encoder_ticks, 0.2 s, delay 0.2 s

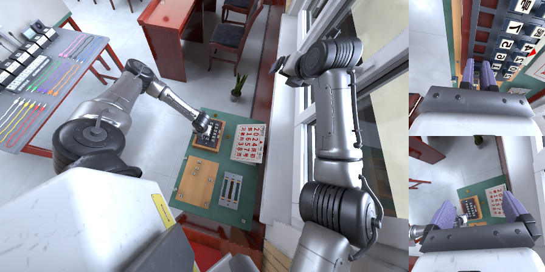R joints 79 -12 -59 57 56 -77 28, 634 206 519, 35 45 -82, 57 -80 -19, 94. L joints 47 60 -95 108 51 -59 -79, 355 325 105, 2 0 -100, 65 -76 1, 16. Torso joints 512. Base. Head 57 68. Camera 192 48 876, 20 31 -93, 84 -54 0
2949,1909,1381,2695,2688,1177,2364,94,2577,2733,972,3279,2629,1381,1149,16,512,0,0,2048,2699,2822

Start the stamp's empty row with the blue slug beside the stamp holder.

2946,1910,1380,2701,2688,1175,2368,94,2571,2737,969,3276,2640,1389,1139,8,512,0,0,2048,2699,2822
